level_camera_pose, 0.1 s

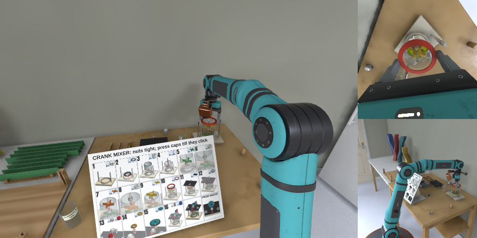R 178 454 846, 0 100 0, 88 0 -47, 94. Base. Camera 1393, 0 47 88, 100 1 0
R544614462500600500588500453094 B500500500

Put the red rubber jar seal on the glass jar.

R544617462500600500588500453086
